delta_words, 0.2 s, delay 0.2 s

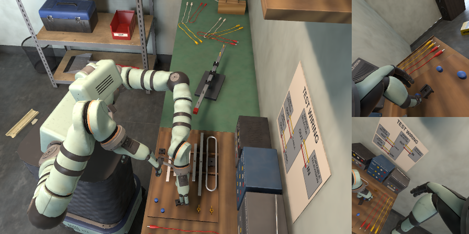R -96 680 417, 0 100 0, 95 0 -30, 81, tips 13 -10 103, 18 89 104, 3 90 105. L 18 1070 516, 0 100 0, -21 0 98, 31, tips 13 -18 104, 18 -61 105, 3 -61 105. Base. Camera 1134, 0 76 65, 100 1 0

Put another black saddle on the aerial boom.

R right 0 tipaway 0t500500500i500500500 L left 11 down 25 near 2 open 1t500501500i500500500 B500500500
